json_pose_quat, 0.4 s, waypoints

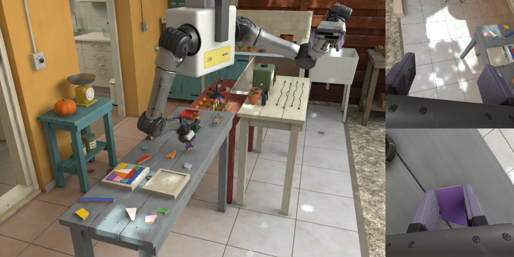R -140 83 919, 6 52 -85, 99 -13 0, 37. L 517 105 1542, 1 -82 -57, -100 0 -1, 94. Base. Camera 946 -1262 1801, -57 71 -42, 78 62 -1
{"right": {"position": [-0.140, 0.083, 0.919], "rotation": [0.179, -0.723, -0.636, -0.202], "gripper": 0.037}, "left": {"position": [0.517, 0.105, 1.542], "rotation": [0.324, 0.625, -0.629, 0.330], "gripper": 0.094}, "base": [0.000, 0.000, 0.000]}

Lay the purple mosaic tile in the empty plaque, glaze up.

{"right": {"position": [-0.120, 0.014, 0.942], "rotation": [0.126, -0.853, -0.448, -0.237], "gripper": 0.000}}
